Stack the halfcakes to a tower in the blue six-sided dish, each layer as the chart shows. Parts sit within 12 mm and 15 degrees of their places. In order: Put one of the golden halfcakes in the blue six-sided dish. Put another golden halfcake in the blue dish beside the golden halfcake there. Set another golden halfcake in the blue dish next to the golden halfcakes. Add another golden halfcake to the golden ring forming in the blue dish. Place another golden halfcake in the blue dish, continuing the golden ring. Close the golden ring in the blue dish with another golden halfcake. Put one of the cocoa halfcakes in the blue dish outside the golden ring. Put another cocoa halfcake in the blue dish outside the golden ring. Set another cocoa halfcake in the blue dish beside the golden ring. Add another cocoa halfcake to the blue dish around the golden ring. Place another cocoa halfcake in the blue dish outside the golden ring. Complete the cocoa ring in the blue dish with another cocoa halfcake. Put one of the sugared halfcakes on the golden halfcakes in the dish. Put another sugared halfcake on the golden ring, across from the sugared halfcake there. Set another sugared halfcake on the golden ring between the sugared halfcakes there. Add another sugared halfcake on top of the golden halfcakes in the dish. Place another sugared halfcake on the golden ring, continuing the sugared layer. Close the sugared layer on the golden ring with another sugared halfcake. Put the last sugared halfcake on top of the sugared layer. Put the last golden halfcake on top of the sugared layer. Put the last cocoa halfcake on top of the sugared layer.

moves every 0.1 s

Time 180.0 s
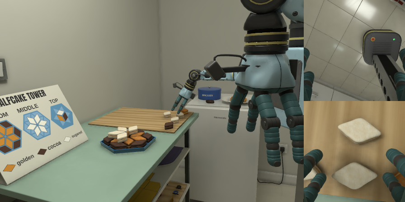C512 R536588602454587514528500596081t519451631i519549632m481549631r481451631e627537556 L543537344500600500488500599112t519566631i519434631m481434631r481566631e604513310

R500513499e499505499
R500516499
R501514500t500505500i500496500m500495500r500506500
R501510500
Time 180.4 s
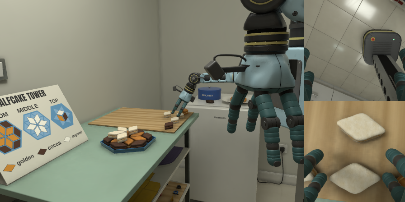C512 R536593602454588513528500596077t519454631i519547631m481547631r481454631e627538556 L543537345500600500488500599112t519566631i519434631m481434631r481566631e604513310

Rm500495500
R501502499t500502500i500496500m500499500r500501500
R501500499t500503500i500496500m500494500r500506500
R501492500t500504500i500495500m500492500r500508500
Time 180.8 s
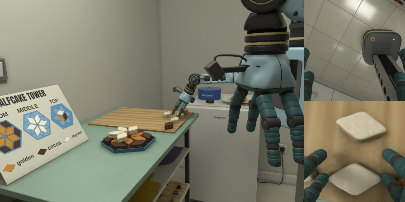C512 R536594602453588513528500596069t519458631i519543631m481545631r481456631e626538556 L543537344500600500488500599112t519566631i519434631m481434631r481566631e604513310

R501483500t500505500i500494500m500490500r500510500
R501478500t500499500i500501500m500498501r500501501
R501478499t500497500
R501485499m500497500r500502500
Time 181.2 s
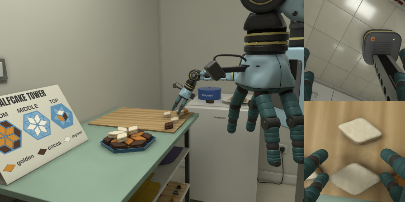C512 R536588602454588513528500596068t519458631i519542632m481545631r481455631e627537556 L543537344500600500488500599112t519566631i519434631m481434631r481566631e604513310

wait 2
Rr500504500
Rm500496500
hold
R500495497500499500500r500505500e500504499
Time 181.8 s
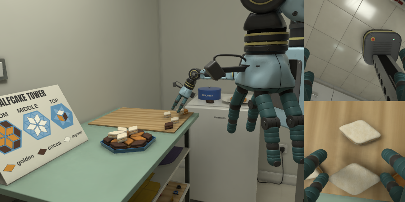C512 R536587602453588513528500596069t519457631i519543631m481544631r481455631e627536556 L543537345500600500488500599112t519566631i519434631m481434631r481566631e604513310

R497489493500498500500m500495500
R492484484500496500500
R485481473500493500500r500505500
R478481460500490500500r500506500
